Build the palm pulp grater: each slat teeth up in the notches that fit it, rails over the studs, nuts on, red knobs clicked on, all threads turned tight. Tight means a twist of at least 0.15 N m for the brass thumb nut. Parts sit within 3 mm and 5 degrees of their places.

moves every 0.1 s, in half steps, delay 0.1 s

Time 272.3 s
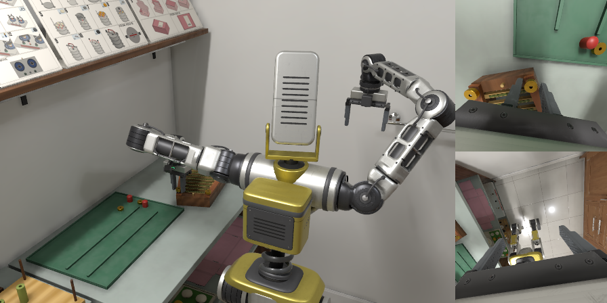C525 R618634587500600500590500456110e642594520 L449723636500600500406500534035e429637574

L500500500500394500500
L502500501500394500500
L500500500500396500500
L500500500501396498500e500500500
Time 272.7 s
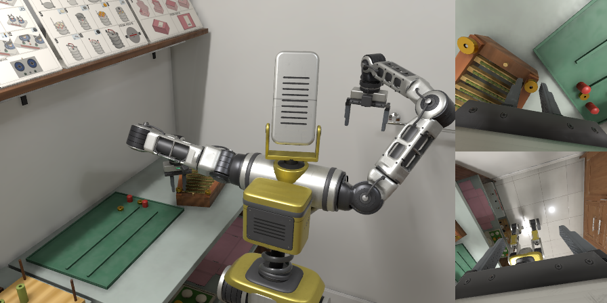C525 R618634587500600500590500456110e642594520 L449723636500600500406500465035e430636574

L500500500501396498500
L500500500500396500500
L500500500500396500500
L500500500500396500500
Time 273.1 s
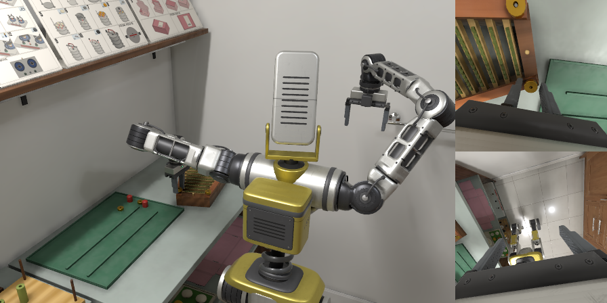C525 R618634587500600500590500456110e642594520 L449723636500600500468500405035e430636575

L500500500500396500500
L500500500500396500500e500502500
L500500500500394500500
L500500500500402500500
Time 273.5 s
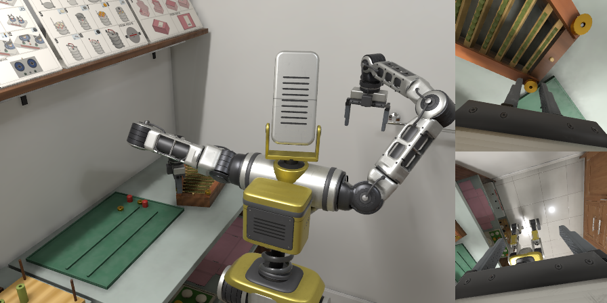C525 R618634587500600500590500456110e642595520 L449723636500600500545500411035e430635575

L500500500500440500500
L500500500500480500500
hold
L500500500500500500465
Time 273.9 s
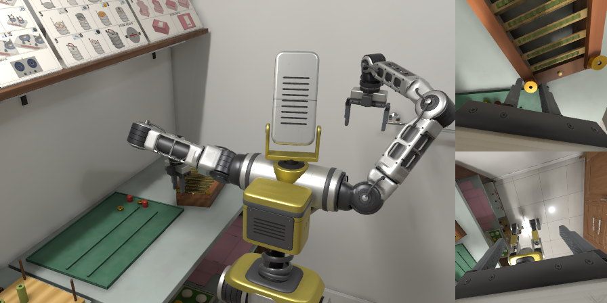C525 R618634587500600500590500456110e642594520 L449723636500600500574500433035e430635575

hold
hold
L500500500
hold
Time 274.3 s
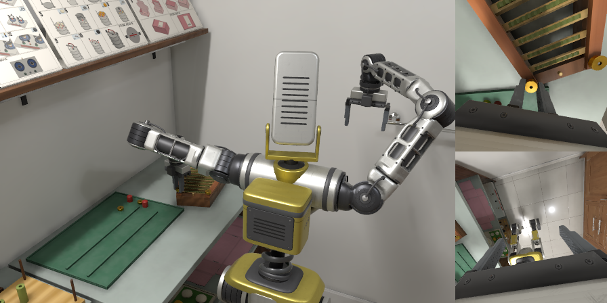C525 R618634587500600500590500456110e642594520 L449723636500600500574500433023e430635575

hold
L500500500500544500500
L500500500500588500500
L500500500500604500500
L500500500500604500500
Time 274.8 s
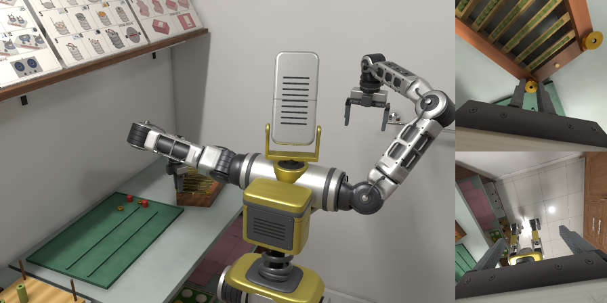C525 R618634587500600500590500456110e642594520 L449723636500600500531500405023e430635575

L500500500500604500500
L500500500500604500500
L500500500500604500500
L500500500500606500500
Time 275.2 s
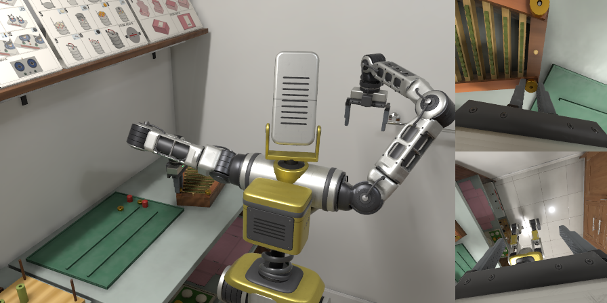C525 R618634587500600500590500456110e642594520 L449723636500600500454500411023e430636575

L500500500500606500500
L500500500500604500500
L500500500500604500500e497510498
L500500500500604500500
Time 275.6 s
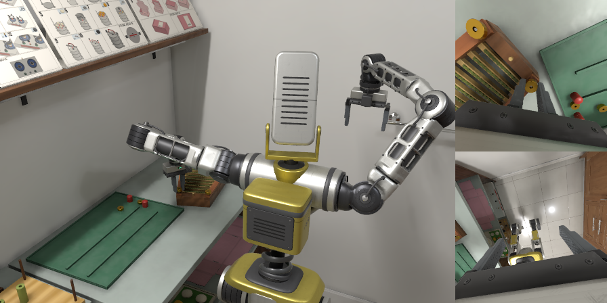C525 R618634587500600500590500456110e642594520 L449723636500600500408500461023e430636575

L500500500500604500500
L500500500500604500500
L500500500500606500500
L500500500500606500500
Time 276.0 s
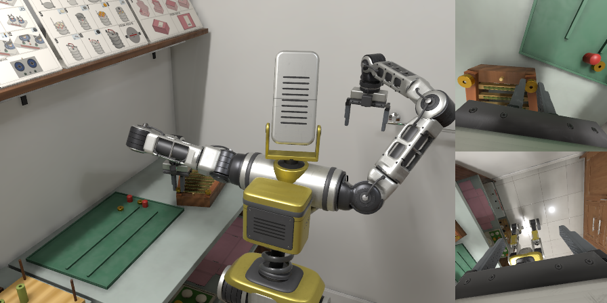C525 R618634587500600500590500456110e642594520 L449723636500600500412500547023e429637574

L500500500500604500500
L500500500500604500500
L500500500500604500500
L500500500500604500500
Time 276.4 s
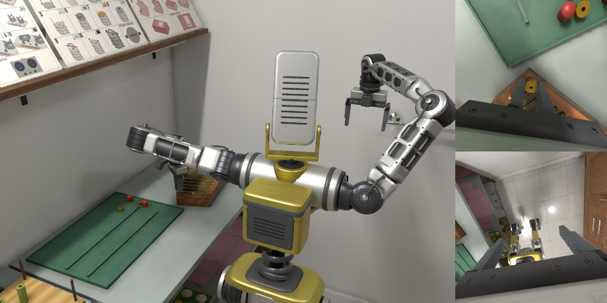C525 R618634587500600500590500456110e642594520 L449723636500600500462500593023e429638574

L500500500500606500500
L500500500500606500500e498508496
L500500500500604500500
L500500500500604500500
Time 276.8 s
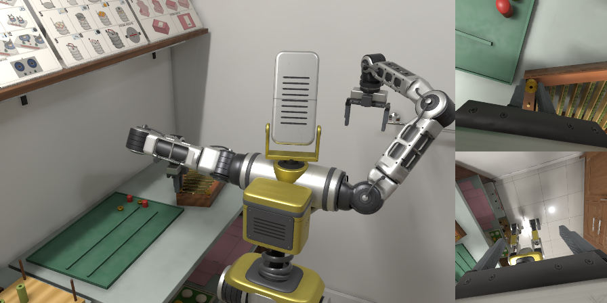C525 R618634587500600500590500456110e642594520 L449723636500600500540500592023e429639574

L500500500500604500500
L500500500500604500500
L500500500500604500500
L500500500500598500512
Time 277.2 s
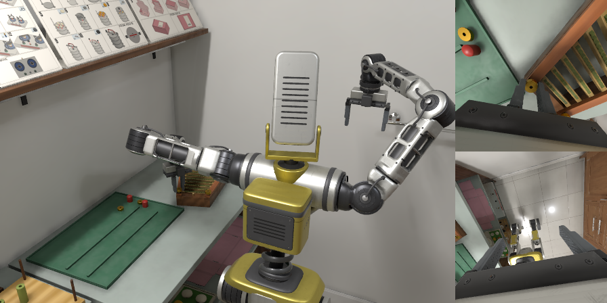C525 R618634587500600500590500456110e642594520 L449723636500600500593500536023e429639574

L500500500500562500500
hold
hold
L500500500500492500500
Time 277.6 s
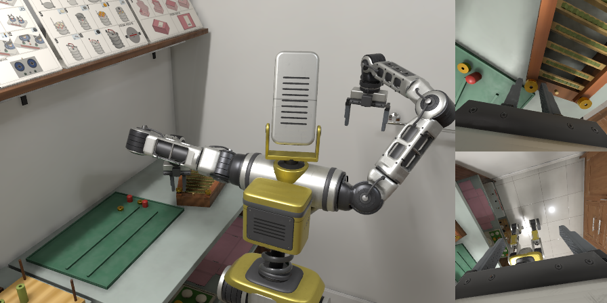C525 R618634587500600500590500456110e642594520 L449723636500600500600500500035e429639574

L500500500500456500500
L500500500500416500500
L500500500500398500500
L500500500500396500500e498504496
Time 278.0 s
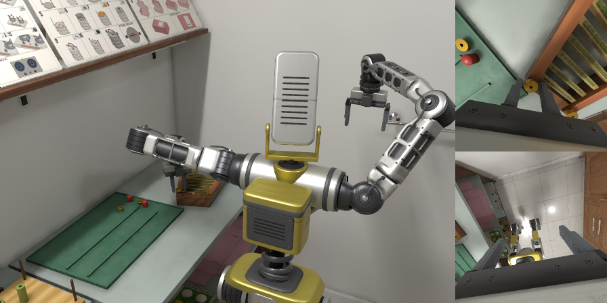C525 R618634587500600500590500456110e642594520 L449724636500600500591500541035e429639574

L500500500500396500500
L500500500500396500500
L500500500500396500500
L500500500500396500500
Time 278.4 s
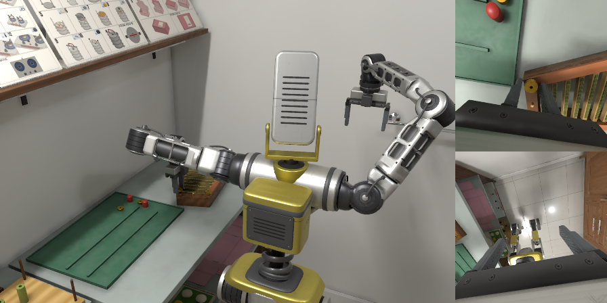C525 R618634587500600500590500456110e642594520 L449723636500600500525500597035e429639574

L500500500500396500500
L500500500500396500500
L500500500500396500500
L500500500500394500500
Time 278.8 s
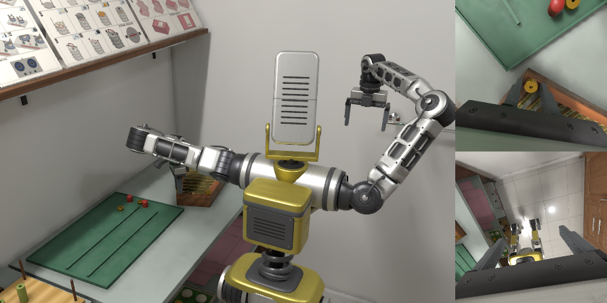C525 R618634587500600500590500456110e642594520 L449724636500600500449500586035e429638574

L500500500500394500500
L500500500500396500500
L500500500500396500500
L500500500500396500500e498506499
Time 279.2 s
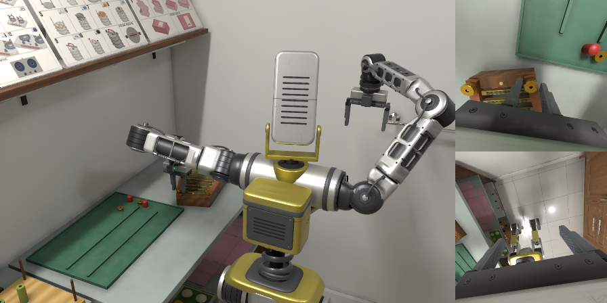C525 R618634587500600500590500456110e642594520 L449723636500600500403500524035e430637574

L500500500500396500500
L500500500500396500500
L500500500500396500500
L500500500500396500500
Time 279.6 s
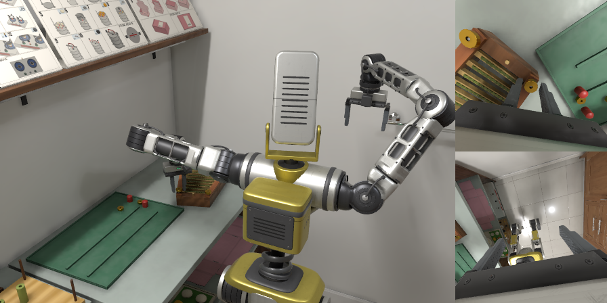C525 R618634587500600500590500456110e642594520 L449723636500600500415500448035e429637574

L500500500500394500500
L500500500501394498500
L500500500501396498500
L500500500500396500500
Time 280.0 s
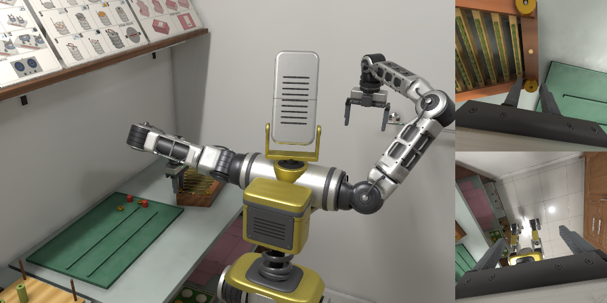C525 R618634587500600500590500456110e642594520 L449724636500600500468500405035e430636575

L500500500500396500500
L500500500500396500500
L500500500500396500500
L500500500500402500500
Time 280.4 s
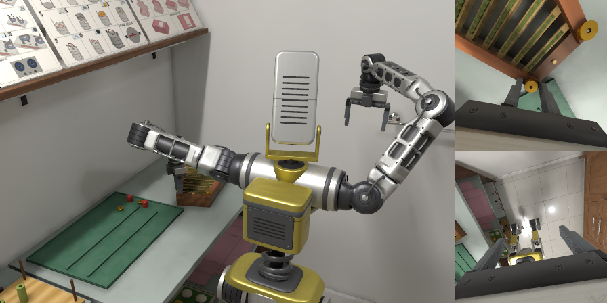C525 R618634587500600500590500456110e642594520 L449724636500600500554500416035e430635575

L500500500500440500500
L500500500500480500500
hold
L500500500500500500465
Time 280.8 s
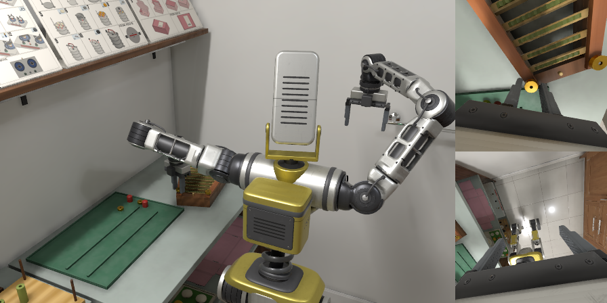C525 R618634587500600500590500456110e642594520 L449724636500600500574500433035e430634575

hold
hold
hold
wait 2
L500500500500544500500e498506496
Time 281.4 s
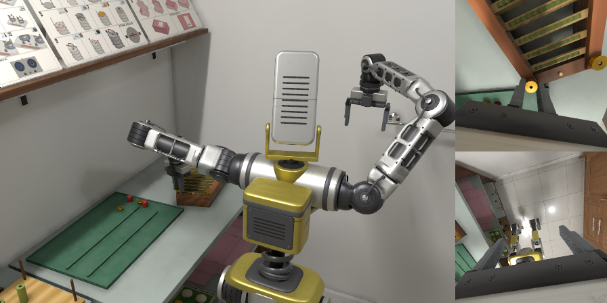C525 R618634587500600500590500456110e642594520 L449724636500600500574500433023e430634575

L500500500500588500500
L500500500500604500500
L500500500500604500500
L500500500500604500500
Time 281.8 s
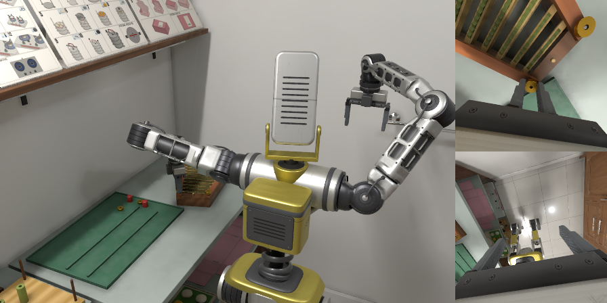C525 R618634587500600500590500456110e642594520 L449724636500600500521500402023e430635575

L500500500500604500500
L500500500500604500500
L500500500500606500500
L500500500500606500500
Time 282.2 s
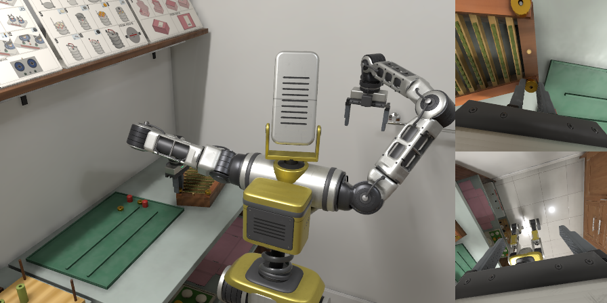C525 R618634587500600500590500456110e642594520 L449724636500600500446500416023e430636575

L500500500500604500500
L500500500500604500500e496508495
L500500500500604500500
L500500500500604500500
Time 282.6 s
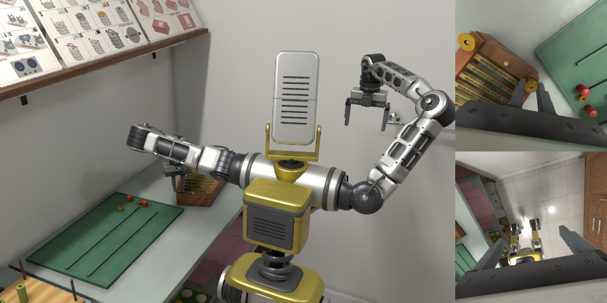C525 R618634587500600500590500456110e642594520 L449724636500600500402500480023e429637574

L500500500500604500500
L500500500500606500500
L500500500500606500500
L500500500500604500500
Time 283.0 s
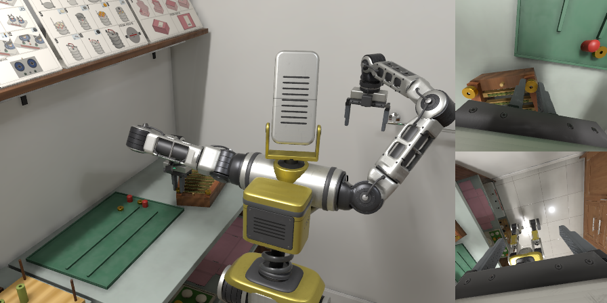C525 R618634587500600500590500456110e642594520 L449724636500600500417500556023e429638574

L500500500500604500500
L500500500500604500500
L500500500500604500500
L500500500500606500500e498508496
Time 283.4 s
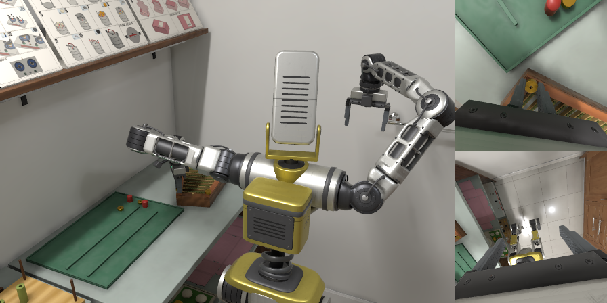C525 R618634587500600500590500456110e642594520 L449724636500600500481500598023e429638574

L500500500500606500500
L500500500500604500500
L500500500500604500500
L500500500500604500500
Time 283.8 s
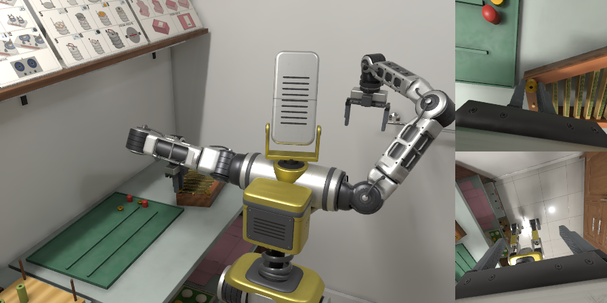C525 R618634587500600500590500456110e642594520 L449724636500600500565500576023e429639574

L500500500500604500500
L500500500500604500500
L500500500500598500512
L500500500500562500500
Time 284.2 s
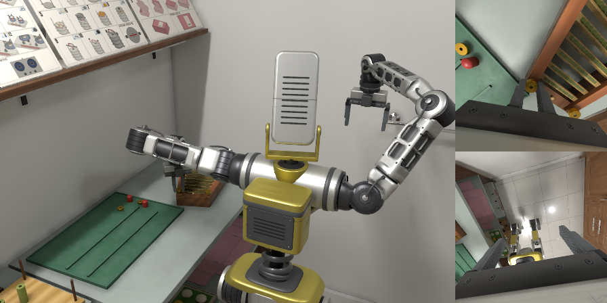C525 R618634587500600500590500456110e642594520 L449724636500600500598500518023e429639574

hold
hold
L500500500500492500500
L500500500500456500500
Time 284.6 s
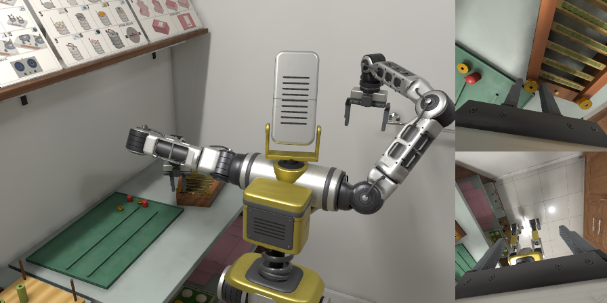C525 R618634587500600500590500456110e642594520 L449724636500600500600500501035e429639574

L500500500500416500500
L500500500500398500500e498506499
L500500500500396500500
L500500500500396500500
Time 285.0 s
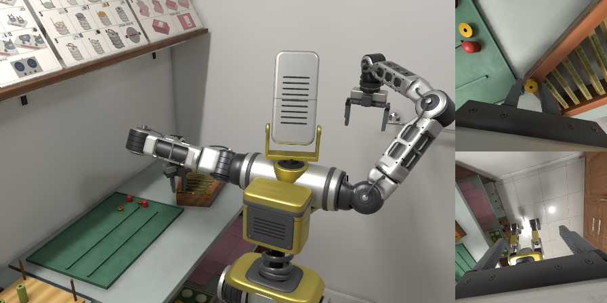C525 R618634587500600500590500456110e642594520 L449724636500600500575500566035e429639574

L500500500500396500500
L500500500500396500500
L500500500500396500500
L500500500500396500500
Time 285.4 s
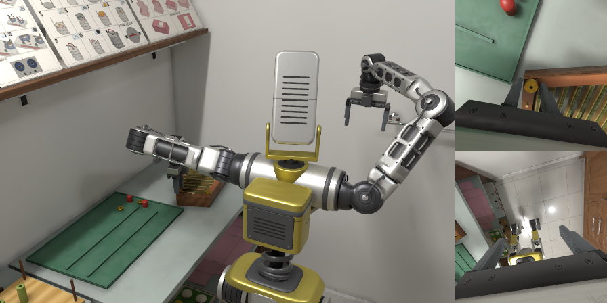C525 R618634587500600500590500456110e642594520 L449724636500600500506500600035e429639574

L500500500500396500500
L500500500500396500500
L500500500500394500500
L500500500500394500500
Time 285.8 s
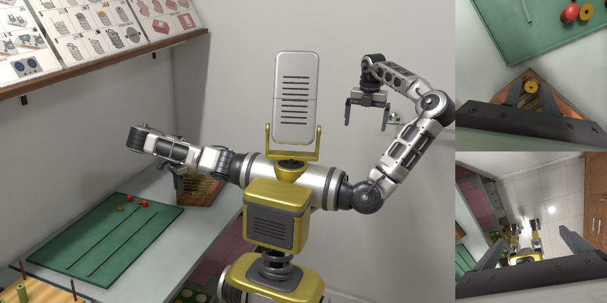C525 R618634587500600500590500456110e642594520 L449724636500600500433500574035e429638574

L500500500500396500500
L500500500500396500500e499502497
L500500500500396500500
L500500500500396500500
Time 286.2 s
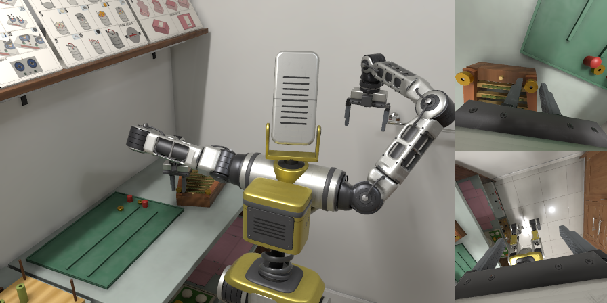C525 R618634587500600500590500456110e642594520 L449724636500600500401500514035e429637574

L500500500500396500500
L500500500500396500500
L500500500500396500500
L500500500500396500500
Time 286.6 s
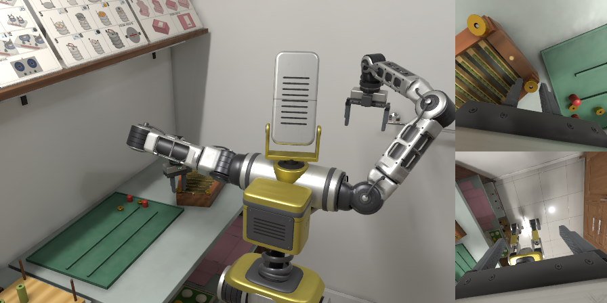C525 R618634587500600500590500456110e642594520 L449724636500600500420500440035e430637575

L500500500501394498500
L500500500500394500500
L500500500500396500500e498502499
L500500500500396500500
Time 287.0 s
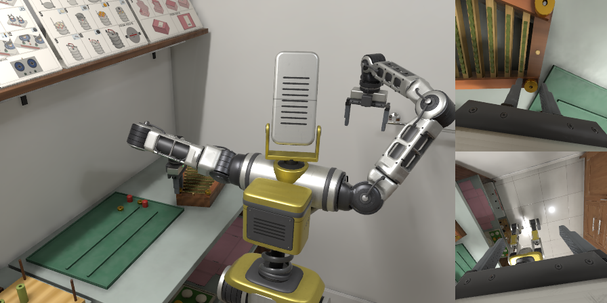C525 R618634587500600500590500456110e642594520 L449724636500600500497500400035e430636575

L500500500500396500500
L500500500500396500500
L500500500500402500500
L500500500500440500500
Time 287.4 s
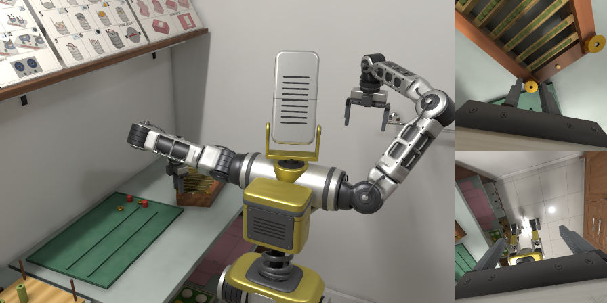C525 R618634587500600500590500456110e642594520 L449724636500600500568500427035e430635575

L500500500502480501500
hold
L500500500500500500465
hold
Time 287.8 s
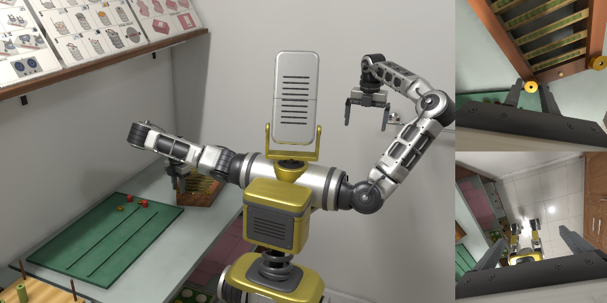C525 R618634587500600500590500456110e642594520 L449724636500600500574500433032e430635575

hold
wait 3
L502500501500544500500
L502500501500588500500
L502500501500604500500
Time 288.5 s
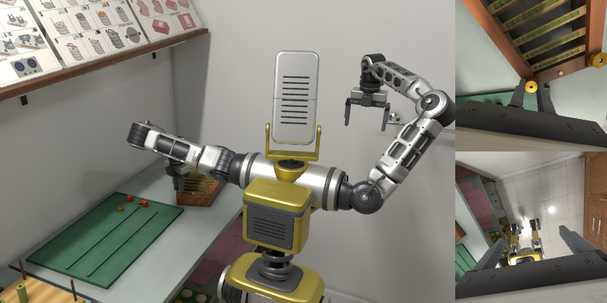C525 R618634587500600500590500456110e642594520 L449724636500600500557500418023e430635575

L500500500500604500500
L500500500500604500500
L500500500500604500500
L500500500500606500500
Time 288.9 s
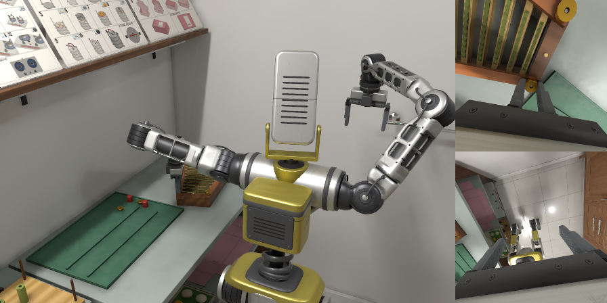C525 R618634587500600500590500456110e642594520 L449724636500600500482500402023e430636575

L500500500500606500500e498508496
L500500500500604500500
L500500500500604500500
L501500498500604500500
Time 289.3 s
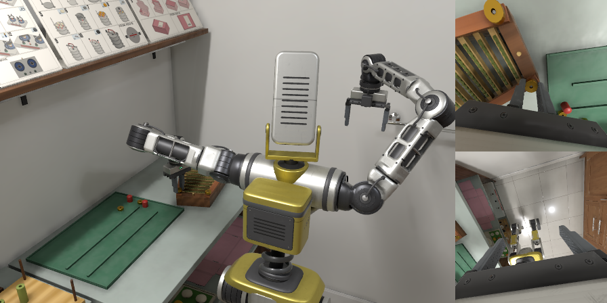C525 R618634587500600500590500456110e642594520 L449724636500600500417500444023e430637575

L501500498500604500500
L500500500500604500500
L500500500500606500500
L500500500500606500500
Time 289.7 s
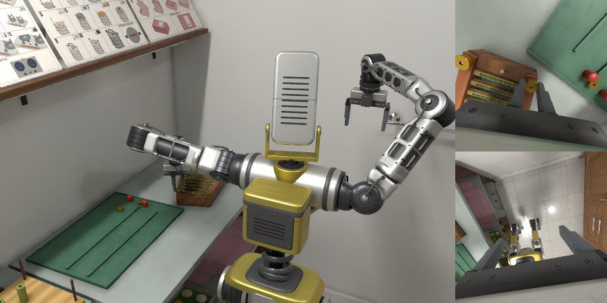C525 R618634587500600500590500456110e642594520 L449724636500600500402500519023e429637575

L500500500500604500500
L500500500500604500500
L500500500500604500500
L500500500500604500500e496510495
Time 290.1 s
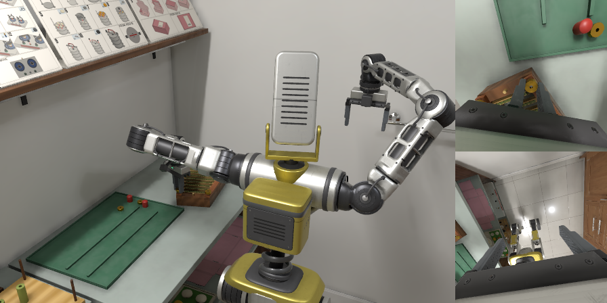C525 R618634587500600500590500456110e642594520 L449724636500600500445500583023e429638574

L500500500500604500500
L500500500500606500500
L500500500500606500500
L500500500500604500500
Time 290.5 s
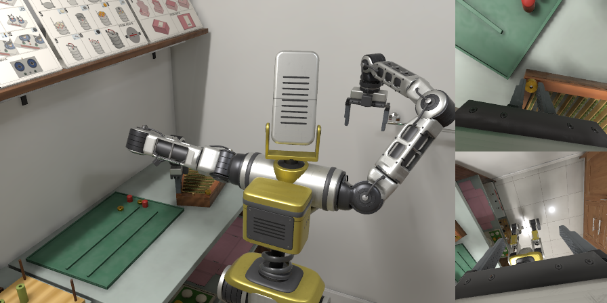C525 R618634587500600500590500456110e642594520 L449724636500600500521500598023e429639574

L500500500500604500500
L500500500500604500500
L500500500500604500500
L500500500500604500500
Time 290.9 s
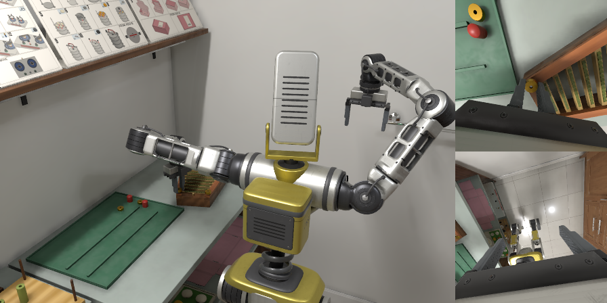C525 R618634587500600500590500456110e642594520 L449724636500600500584500554023e429639574

L500500500500598500512
L500500500500562500500
hold
hold
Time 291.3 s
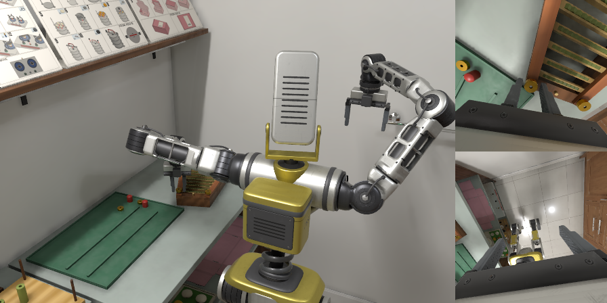C525 R618634587500600500590500456110e642594520 L449724636500600500600500500035e429639574

L500500500500492500500
L500500500500456500500
L500500500500416500500
L500500500500398500500e500502500
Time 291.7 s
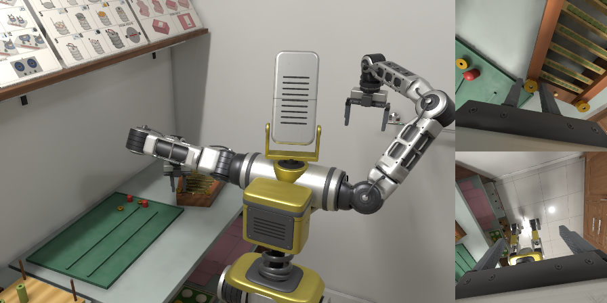C525 R618634587500600500590500456110e642594520 L449724636500600500599500514035e429639574

L500500500500394500500
L500500500500394500500
L500500500500394500500
L499500502500394500500
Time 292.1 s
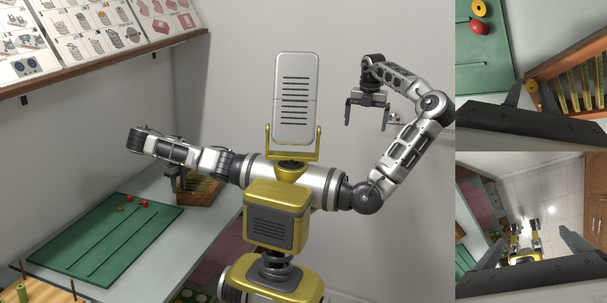C525 R618634587500600500590500456110e642594520 L449724636500600500552500586035e429639574

L500500500500396500500
L500500500500396500500e498504496
L500500500500394500500
L500500500500394500500
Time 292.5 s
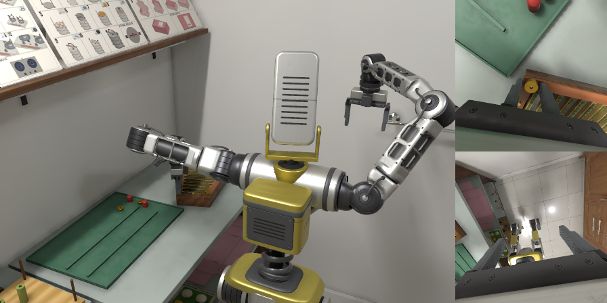C525 R618634587500600500590500456110e642594520 L449724636500600500485500599035e429639574

L500500500500394500500
L500500500500394500500
L500500500500396500500
L500500500500396500500
